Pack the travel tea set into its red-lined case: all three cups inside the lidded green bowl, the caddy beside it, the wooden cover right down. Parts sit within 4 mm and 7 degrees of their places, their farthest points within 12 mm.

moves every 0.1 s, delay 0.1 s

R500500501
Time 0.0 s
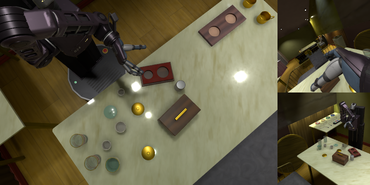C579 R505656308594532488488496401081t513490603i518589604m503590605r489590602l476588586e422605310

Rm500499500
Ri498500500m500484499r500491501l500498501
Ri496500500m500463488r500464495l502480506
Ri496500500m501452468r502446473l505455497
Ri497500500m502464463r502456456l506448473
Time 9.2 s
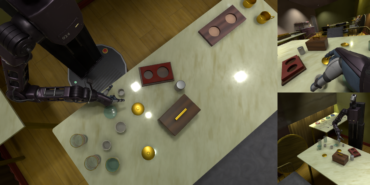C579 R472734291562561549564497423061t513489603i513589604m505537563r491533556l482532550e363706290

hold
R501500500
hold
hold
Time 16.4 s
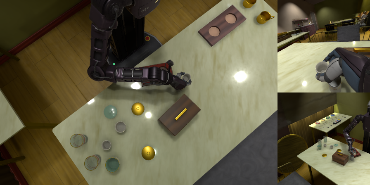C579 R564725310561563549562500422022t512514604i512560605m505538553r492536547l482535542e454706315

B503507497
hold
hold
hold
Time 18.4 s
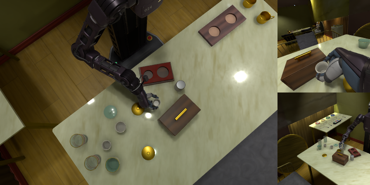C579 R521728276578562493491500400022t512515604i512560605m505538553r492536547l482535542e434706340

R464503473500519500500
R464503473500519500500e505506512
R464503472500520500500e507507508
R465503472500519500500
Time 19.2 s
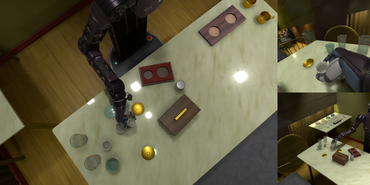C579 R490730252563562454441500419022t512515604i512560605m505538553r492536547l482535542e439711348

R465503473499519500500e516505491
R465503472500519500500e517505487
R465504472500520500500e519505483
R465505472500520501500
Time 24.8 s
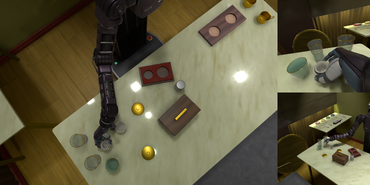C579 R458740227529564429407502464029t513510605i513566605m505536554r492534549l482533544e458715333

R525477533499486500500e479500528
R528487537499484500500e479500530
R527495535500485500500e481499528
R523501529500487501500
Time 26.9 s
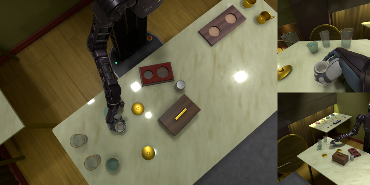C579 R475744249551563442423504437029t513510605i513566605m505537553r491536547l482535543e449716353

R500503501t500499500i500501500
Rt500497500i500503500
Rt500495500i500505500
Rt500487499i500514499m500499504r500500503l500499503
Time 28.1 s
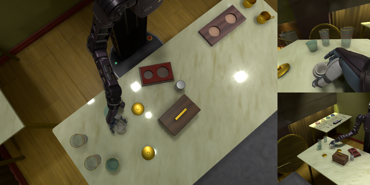C579 R475746249549566443423503437050t512497604i512582605m505537562r491534554l482533548e449716353

R501506501t500505500i500495500r500499501l500500502
R501505500
R501503500t500505500
Rt500505500i500496500
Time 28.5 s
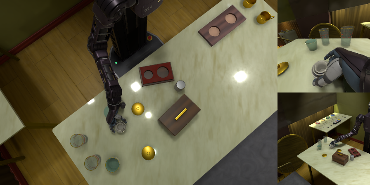C579 R475747249549566444423503437045t512500604i512578605m505537562r491534555l482533549e449716353

Rt500505500i500496500
Rt500505500i500496500
Rt500499500i500496500
Rt500501500i500499500
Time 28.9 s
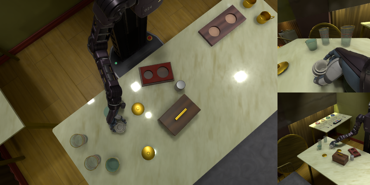C579 R475748249549566444423503437039t512504604i512574605m505537562r491534555l482533550e449716353

Rt501508500i501492500m500500499r500500499l500500499
Rt501516500i501487500m500500497r500500497l501500498
Rt501518499i501484499
R500497501i501484499m500500497l501501498
R500487501t501517498i501482498m500500497r500500498l501500498
R501478500r500500498
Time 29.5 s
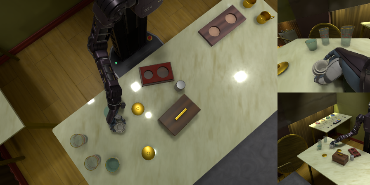C579 R475747249549566444423503437036t512506605i512573605m505537559r491534553l482533547e449716353

R501475500m500500497r500500498l500500498
R500479501e490495496
R500488501i502483499m500500498r500500498l500500498
Rm500500498r500501498l500500498
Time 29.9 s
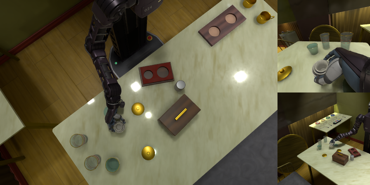C579 R475738249549566444423503437036t512506604i512572605m505537555r492533550l482533545e446714351

R501499500
hold
Rm500501499r500501498l500501499 B501500500
B509505500
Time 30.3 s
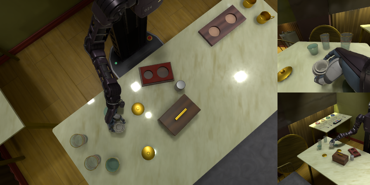C579 R475738249549566444423503437036t512506604i513573605m505537554r492534549l482533544e446714351

B522513500
B536521501
B545525501
B546526501
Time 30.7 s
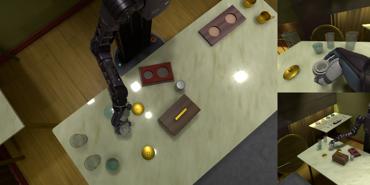C579 R490738243549566444423503437036t512506604i513573605m505538553r492535547l482534543e460715345

B541523500
B530517500
B515509500
hold
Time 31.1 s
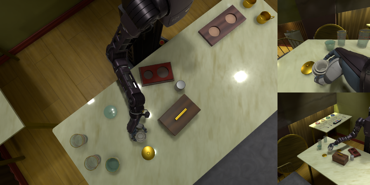C579 R504738237549567444423503437036t512506604i513573605m505538553r492535547l482534543e474714340

hold
hold
hold
hold
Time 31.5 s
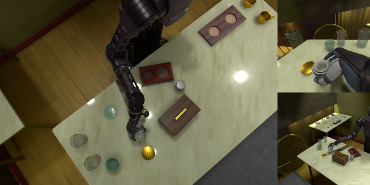C579 R503738238549566444423503437036t512506604i513573605m505538553r492535547l482534543e473714340

hold
hold
R495497495500504500500
R490494489500508500500
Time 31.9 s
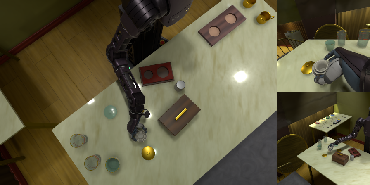C579 R503738238549566443422503437036t512506604i513573605m505538553r492535547l482534543e473714340

R484490483500513500500
R480488479500516500500
R477487477500517501500e516501476
R477487476500518501500e515499473
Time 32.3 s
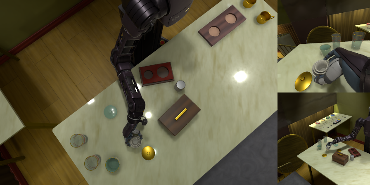C579 R495734230537566435412504453036t512506604i513573605m505538553r492535547l482534543e479716335

R476487475499518500500
R477487475499518500500
R477487476500518501500t503517499r500501500l500501500
R477488476500519501500
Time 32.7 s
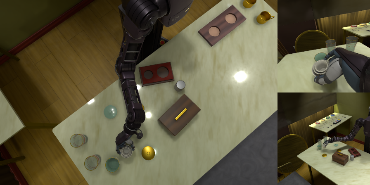C579 R483728217517566427402503480036t512506604i513573605m505538553r492535547l482534543e487714320

R477490475500519500500e513486465
R477492475500518500500
R478495477500517500500
R481499480500515501500
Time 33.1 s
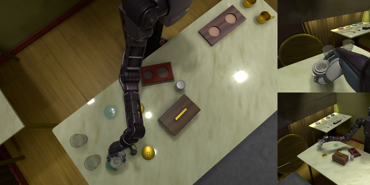C579 R474726208500567425400503503036t513506604i513572605m505538553r492536547l482535543e492710309

R486505485500511501500
R491509490499507500500
R495508496499504500500
R498504500500502500500t500517499
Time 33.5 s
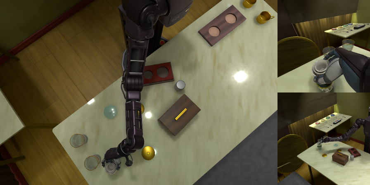C579 R468729202489566426402503518036t513506604i513572605m505538553r492536547l482535543e496703298

R500502501
hold
hold
hold
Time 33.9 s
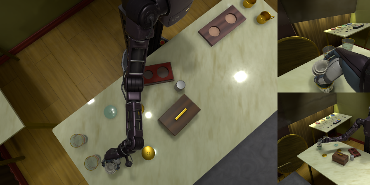C579 R468730201488567426402503518036t512506605i513572605m505538553r492536547l482535543e496702297

hold
R500498502
hold
hold
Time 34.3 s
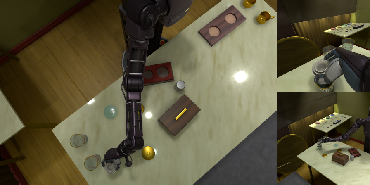C579 R468730202488566426402503518036t512506605i513572605m505538553r492536547l482535543e496703298

hold
R502504502
R502510503499500499500
R502513502
R501513501
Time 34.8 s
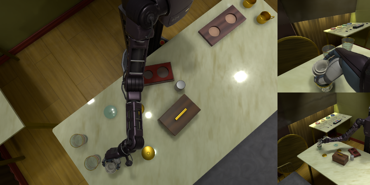C579 R468732202489566426402504518036t512506605i513572605m505538553r492536547l482535543e496703298

R501513501
R501513501
R501511501
R500509501t502513499i501487499
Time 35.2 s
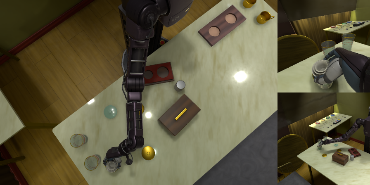C579 R468738202489566426402504518036t512506605i513572605m505538553r492536547l482535543e497703298

R500506501t500504500i500496500
R500503501t500499500i500501500
Rt500497500i500503500
Rt500495500i500505500
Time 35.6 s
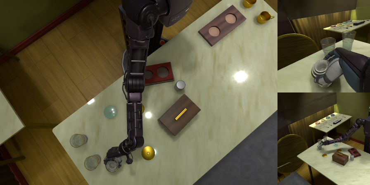C579 R468741202489566426402504518038t512505604i513573605m505538553r492536547l482535543e497702297

Rt501486499i500514499m500499504r500500501l500499503
Rt501488499i500515497m500499506r500498505
Ri500508499m500499506r500499504l501498505
Rt500499500i500499500m500500505l500500503
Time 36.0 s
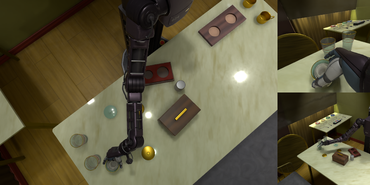C579 R468741202489566426402504518056t512493604i513587604m505537556r492535549l481534545e497702297

Rt500499500i500501500r500500502l500500502
Rt500499500i500501500m500500502l500500501
Rr500500502l500500501
Rm500500501r500500502
Rl500500501
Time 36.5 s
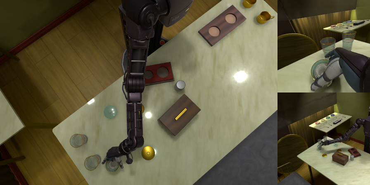C579 R468741202489566426402504518059t513491604i513587604m505537562r492534554l481534549e497702297

Rr500499502l501499502
R501500501
R500503502
R500506502t500504501i500495501
R500505502
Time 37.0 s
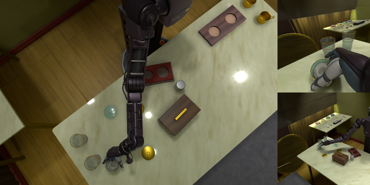C579 R468742202489566426402504518059t513491604i513587604m505537562r492533556l482533550e497702297

R500502501500500500500t500507501i500495501
Rt500506500i500503499
hold
Rt500503501i499500500
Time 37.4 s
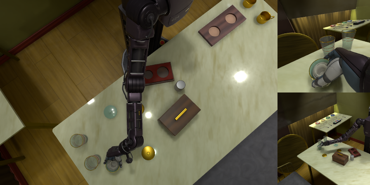C579 R468743202489566426402504518050t513497604i513582606m505537562r492533556l482533550e497702297

Rt500509502i500491502m500500498r500500498l500500498
Rt500516502i500483502m500500497
Rt500517502i500483502r500500497l501500498
Rt501517501m500500497l501500498
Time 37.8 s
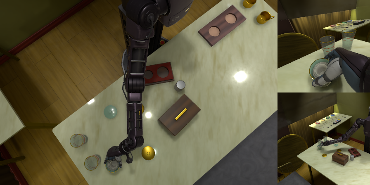C579 R468743202489566426402504518047t512498605i513579607m505537559r492533553l483533548e497702297

Rt501517501m500500497r500500498
R501498501i501485501r500500498l500500498
R501489501m500500497r500500498l500500498
R501476501
R500462500m500500498r500500498l500500498
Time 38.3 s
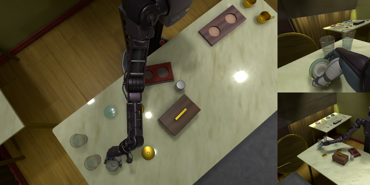C579 R468741202489566426402504518047t512499605i513579607m505537556r492533551l482533546e497703298

R500454501m500500498r500500498
R501449501
R501450501e505496494
R500453501t503517501m500501499r500501499l500501499e514495492
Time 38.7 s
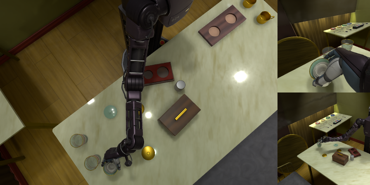C579 R468725202489566426402504518047t512499605i513579607m505537554r492533549l482533544e496703298

R501459501e520494491
R501469501e519494491
R500479501e515494493
R500489501r499501499l500501499e508496496
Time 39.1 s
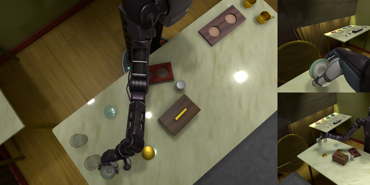C579 R468709202489566426402504518047t512499605i513579607m505538553r492534548l482534544e503701295

R500495501
hold
hold
B499500500
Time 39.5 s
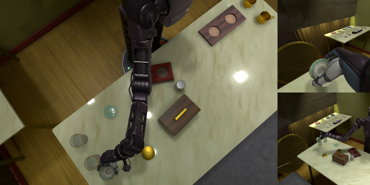C579 R468706202489566426402504518047t513499605i513579607m505538553r491535547l482535543e505700294

Rr500501500 B491500500
B478500500
B463500500
B451499500
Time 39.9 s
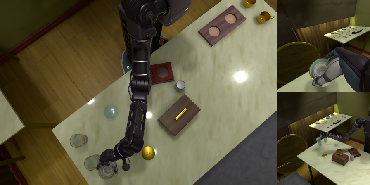C579 R466707204488567426402503518047t513499605i513579607m505538553r491535547l482535543e503700297

B442499500
B438500501
B439500501
B444500500
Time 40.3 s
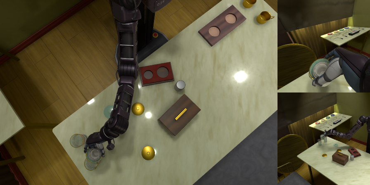C579 R451706223489566426402504518047t513499605i513579607m505538553r491536547l482535543e488700315

B450499500
B462500500
B476500500
hold
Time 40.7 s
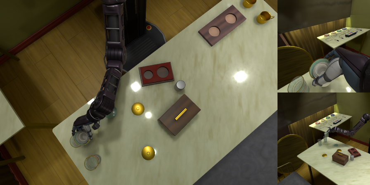C579 R437706241489566426402504518047t513499605i513579607m505538553r491536547l482535543e474700333

hold
hold
hold
R499498503500500500500
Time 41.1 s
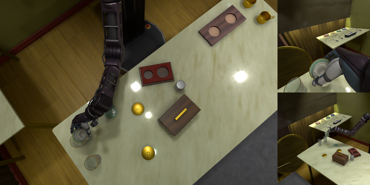C579 R437706241489566426402504518047t513499605i513579607m505538553r491536547l482535543e474700333

hold
R501498502
hold
hold
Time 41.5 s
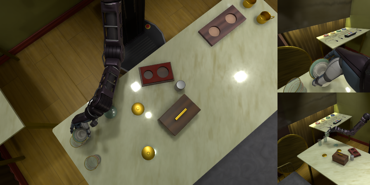C579 R437706241489566426402504518047t513499605i513579607m505538553r491536547l482535543e474700333

hold
R509500509500496500500e508508508
R518503517500491500500e518515518
R528506526500487500500t501516501e527521528
